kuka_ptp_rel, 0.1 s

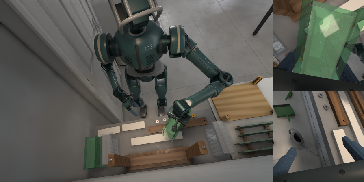R joints -27 18 -18 121 -145 50 -91, 293 -73 46, 42 60 -68, 83 5 56, 110. L joints 62 46 -60 109 -106 104 22, 437 206 246, 0 0 -100, -56 -83 0, 80. Torso joints 489. Base. Camera 679 111 1076, -47 -16 -87, -5 99 -16

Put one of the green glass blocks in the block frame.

R: PTP_REL {A1 -0.02, A2 0.03, A3 0.05, A4 0.17, A5 0.01, A6 0.12, A7 0.07}
L: PTP_REL {A1 1.21, A2 -2.33, A3 -1.03, A4 -2.31, A5 -0.33, A6 -0.35, A7 -3.61}
L: GRIP(66.6)
SET_torso({t1 -0.9})
